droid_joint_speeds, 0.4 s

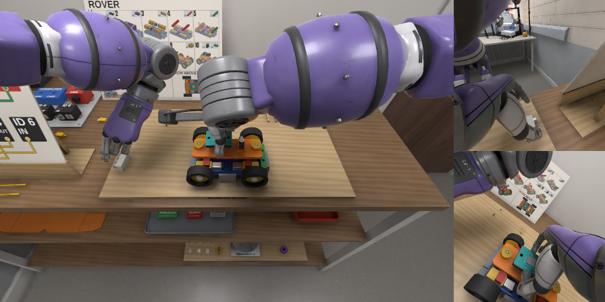R joints 126 22 -103 114 53 -81 98, 499 17 907, 0 0 -100, 100 2 0, 25, tips 18 20 107, 17 73 107, 6 46 63, -10 43 56. L joints 127 23 -122 67 109 -112 -136, 503 265 887, 5 50 -86, 100 -9 0, 37, tips 15 -11 124, 15 -82 125, 6 -43 75, -10 -40 66. Torso joints 379. Base. Head 0 50. Camera 179 0 1253, 64 0 -77, 0 -100 0

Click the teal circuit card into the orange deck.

[-0.05, -0.05, -0.05, -0.03, -0.07, -0.02, 0.11, 0.90, 0.000, 0.000, 0.000, 0.000, 0.000, 0.000, 0.000, 0.000, 0.000, 0.000, 0.000, 0.000, 0.00, 0.00, 0.00, -0.01, 0.00, 0.00, 0.00, 0.61, 0.000, 0.000, 0.000, 0.000, 0.000, 0.000, 0.000, 0.000, 0.000, 0.000, 0.000, 0.000, 0.001, 0.000, 0.000, 0.000, 0.00, 0.00]
